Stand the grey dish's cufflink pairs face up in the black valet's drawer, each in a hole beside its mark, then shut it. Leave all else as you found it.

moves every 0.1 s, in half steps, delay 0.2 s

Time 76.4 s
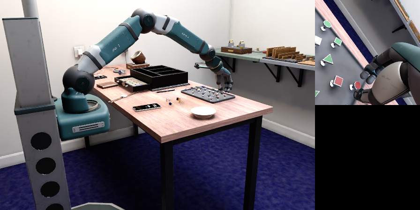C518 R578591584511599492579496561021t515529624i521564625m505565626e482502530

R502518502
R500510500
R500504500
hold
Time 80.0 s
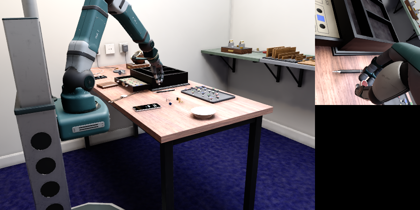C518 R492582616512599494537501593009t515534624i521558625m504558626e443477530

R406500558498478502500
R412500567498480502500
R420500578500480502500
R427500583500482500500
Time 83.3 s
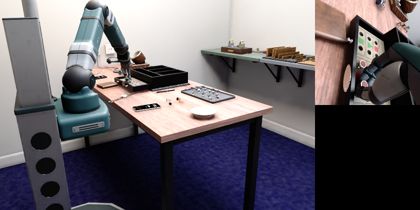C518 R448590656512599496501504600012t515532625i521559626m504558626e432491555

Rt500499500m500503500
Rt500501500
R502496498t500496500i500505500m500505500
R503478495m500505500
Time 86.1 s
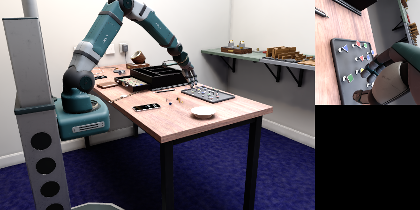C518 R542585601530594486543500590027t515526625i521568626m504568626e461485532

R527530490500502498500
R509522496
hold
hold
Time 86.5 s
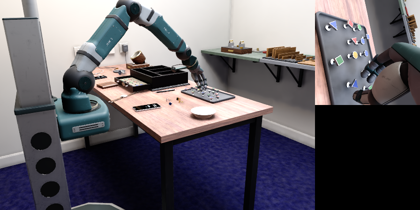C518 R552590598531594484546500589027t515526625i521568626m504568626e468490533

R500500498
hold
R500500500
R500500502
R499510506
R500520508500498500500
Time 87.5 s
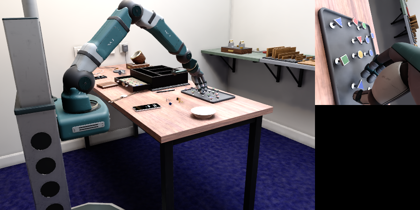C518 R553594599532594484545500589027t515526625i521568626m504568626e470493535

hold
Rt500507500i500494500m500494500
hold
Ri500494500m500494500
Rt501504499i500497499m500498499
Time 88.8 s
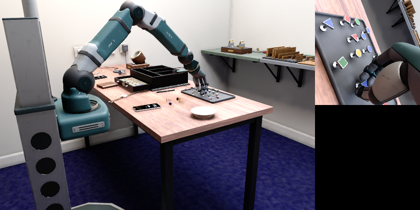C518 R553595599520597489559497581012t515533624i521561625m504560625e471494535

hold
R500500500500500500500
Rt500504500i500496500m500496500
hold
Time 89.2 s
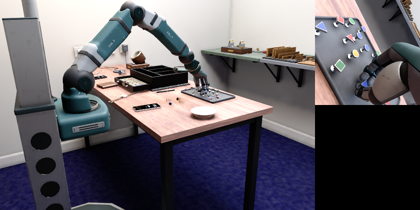C518 R553596599516598491564497577013t515533624i521561625m504560625e471494535

Ri500496500m500495500
Rt500499500i500496500m500495500
Ri500495500m500495500
Rt500501500i501500500m500497500
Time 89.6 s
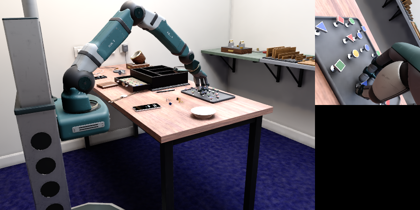C518 R553596599516598491564497577007t515536624i521558625m504557625e471494535

Rt500504499i500500499m500500499
hold
Rt500505499i500498500m500499499
Rt500503500i500498500
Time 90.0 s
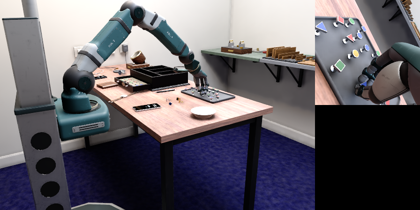C518 R553596599516598491564497577006t515534625i521556625m504554626e471494535

hold
hold
hold
R500470500t500504499i500498499m501498499
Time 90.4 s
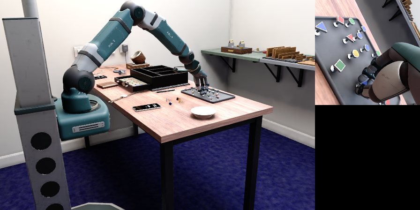C518 R553596599516598491564497577005t516536625i521556625m504555626e471494535

R496442501t500505498i500497499m501497499
R473434510500496500500t500506498
R447444519500492502500
R420466527499490504500i499497499
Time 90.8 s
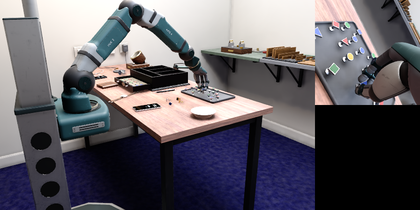C518 R553590599516598491564497577004t516536625i522555625m504555626e469492533

R403486532499486504500
R395500536497484505500
R394502538497482505500i500496499m500496499
R394500538499482504500t500506498
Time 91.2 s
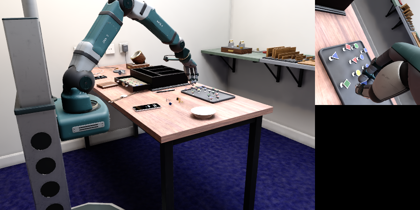C518 R537582604515599492558498581004t516537624i521555625m504555626e460484532

R392498539499482504500t500507498m500496498
R391500537497482505500
R392500539497482505500
R392500539497482505500
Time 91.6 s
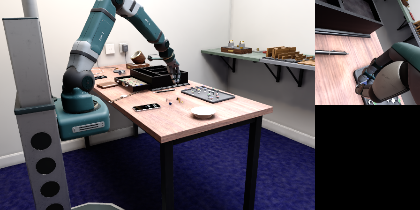C518 R515582612513599492547501588003t516537624i522555625m504554626e451480532

R392500539499480504500
R390500541498480502500
R393498545497480505500
R394500549497480505500
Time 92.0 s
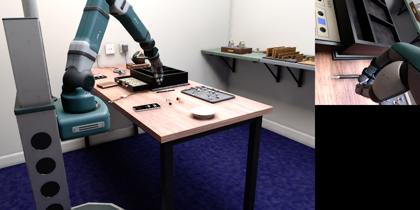C518 R492582619512599492534504594003t516537624i522555625m504554625e443478533

R396502552496480503500
R403504555496480503500
R415510552496484503500
R446524536498490502500
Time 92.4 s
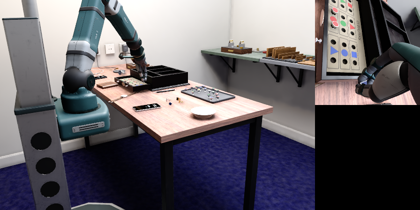C518 R470582630511599491519506598003t516537624i522555625m504554625e437478537

R475532515
R493524504t499505499m500498499
R496510501502500500500i499497499
hold
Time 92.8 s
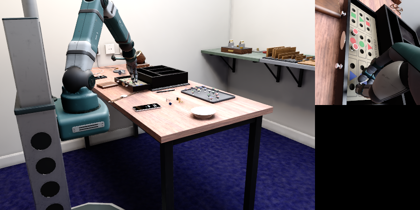C518 R459586637510599490510509599003t516537624i522555625m504554625e434482543

R500500498
hold
hold
hold
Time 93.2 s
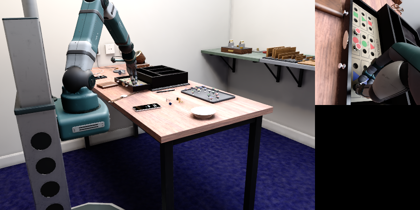C518 R458588637510599491510508599003t515536625i521555625m504554626e434482543

R498504500
R498508498
R498510498
R500508500
R500506500
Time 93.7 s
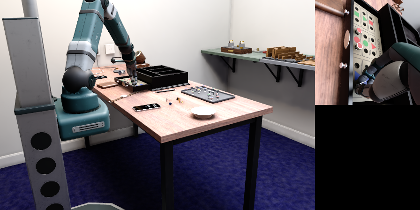C518 R458589637510599491510508599003t515536625i521555625m504554626e434482544

hold
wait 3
R500502500t500504499i500498499m500498499
Rt500501500i500499500m500499500
Rt500499500i500501500m500501500
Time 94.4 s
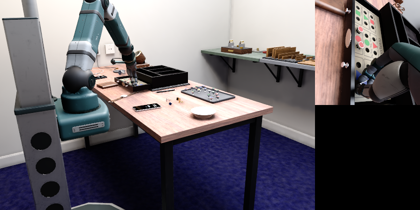C518 R458590637510599491510508599003t515536625i521555625m504554626e435483544

Rt500497500i500503500m500503500
Rt500495500i500505500m500505500
hold
Rt500498500i500503500m500504500
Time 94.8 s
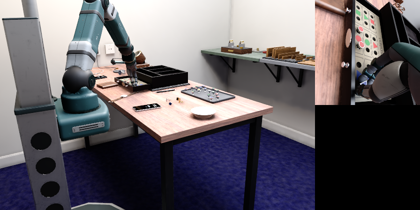C518 R458590637510599491510508599006t515535625i521556625m503556626e435483545

hold
hold
hold
R500496498t500495500i500505500m500505500
R503478495t500492499i500507500m500506500
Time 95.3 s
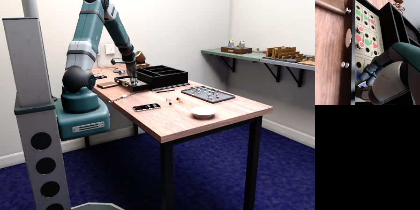C518 R458590637510599491510508599014t515532625i521561625m503561626e435483545

R512460489m501505500
R536468468502506498500t500496500i500503500
R565488448504512497500t501500500
R584500442503516495500t500501500
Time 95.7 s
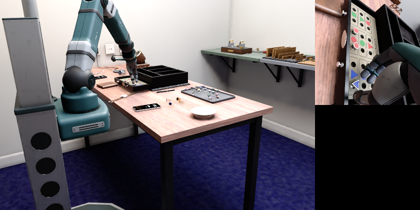C518 R460585635511599491511507599027t515525624i521567625m504567626e434481542

R592500450503516495500t500502500
R597500464503516495500
R603500473501516496500
R607502484501514496500
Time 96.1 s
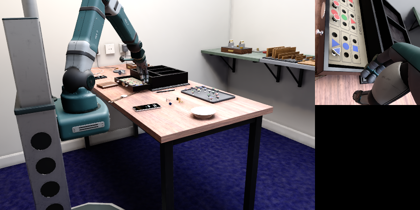C518 R477584624513599493523504597027t515526624i521567625m504567626e438478535

R609502492503514493500
R609502492503514493500
R607500492503512493500
R607500494503512493500
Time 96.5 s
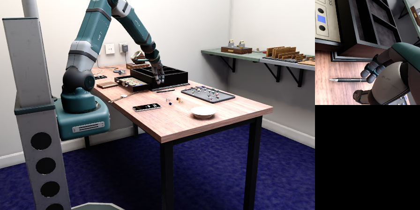C518 R499585622515599493533502594026t515526624i521567625m504567626e445480536

R605502495501512494500
R601506493501510494500
R589512494501508494500
R558522496501506496500
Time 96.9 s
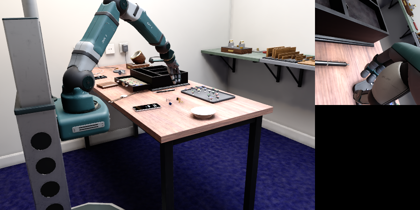C518 R522585620518598492541500591026t515526624i521567625m504567626e455486538

R528530496
R508522498
R502508500
hold
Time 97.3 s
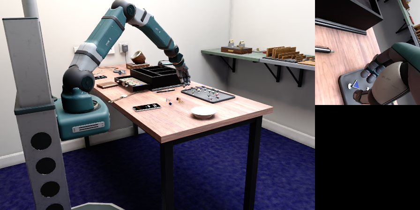C518 R532590620520598492545498590026t515526624i521567625m504567626e462491541

hold
R501512504
R502522508
R501526506
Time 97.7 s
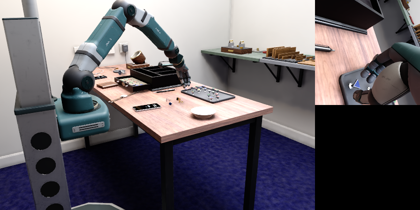C518 R532591620520598492544498590026t515526624i521567625m504567626e462492541

R500518502
R500510500
R500504500
hold
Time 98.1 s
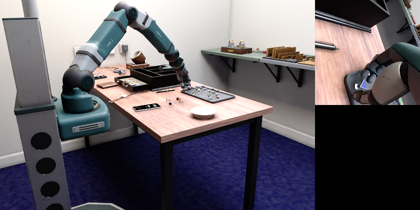C518 R533595621520598492544498590026t515526624i521567625m504567626e463494543

Rt500504500i500495500m500494499
hold
Rt500505500i500495500m500494500
Rt500504500i500495500m500496500
Rt500504500i500495500m500496500
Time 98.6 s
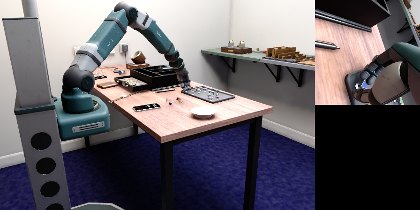C518 R533596621520598492544498590019t515529624i521563625m504562625e464494543

Rt500505500i500494500m500495500
Rt500505500i500494500m500495500
Rt500505500i500494500m500495500
Rt500500499i500494500m500500499
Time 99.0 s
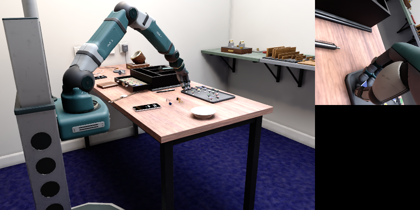C518 R533596621520598492544498590009t515534625i521557626m504557625e464494543

Rt500503499i500498499m500499499
Ri500500499
Rt500505499i500499498m500497499
Ri500501499
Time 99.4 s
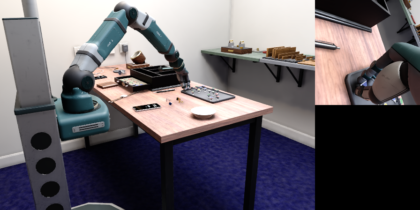C518 R533596621520598492544498590005t515534624i521553626m504556625e464494543

hold
hold
R500472500t500505499i499497499
R496444501t500506499
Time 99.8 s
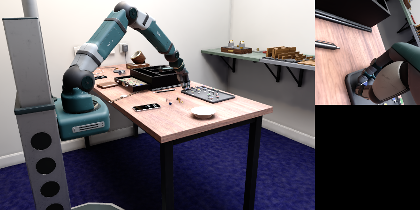C518 R533596621520598492544498590005t515535624i521554625m504556625e464494543

R471432500500496500500
R445442501498492500500
R416464501496488503500i500496499
R398488501496486503500m500497499
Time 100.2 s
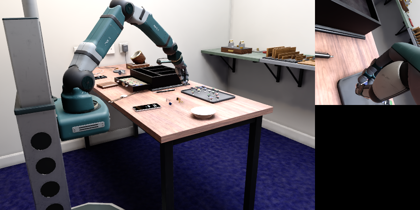C518 R529585621521598492542498591004t515536625i521554625m504556625e460490540

R390500500496484503500
R388500503496482503500t501506498
R388500503496482503500t501507498
R387500505496482503500i499496498m500496499
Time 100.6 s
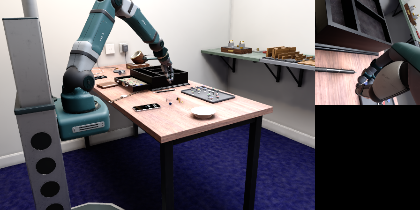C518 R507582621520598493532501595004t515536625i521553626m504556625e450482536

R388500511496480503500t500507498
R390500519496480503500
R395500534496480503500
R398500550496478503500
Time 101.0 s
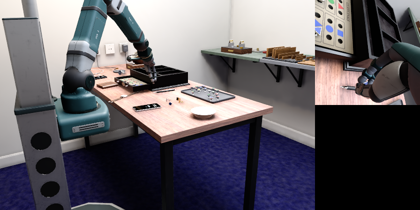C518 R484582623520598493518503598003t515536625i521553625m503555626e441478533

R408500566496478503500
R416502577496480503500
R422506577496482503500
R431512570496486501500
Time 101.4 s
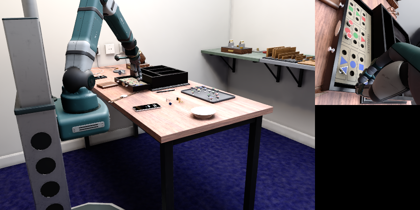C518 R464582634520598494502506600003t515536625i521553625m503555626e435478537

R456522544498490500500
R481532518
R495524503t499506498
Rt499505498i500497499
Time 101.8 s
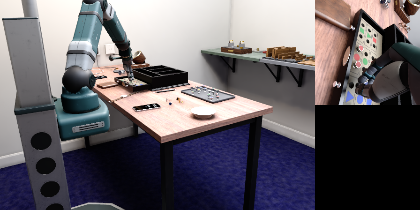C518 R453586646520598493493509599003t515536625i521553625m503555626e433484547

R498500500
hold
R500500500
hold
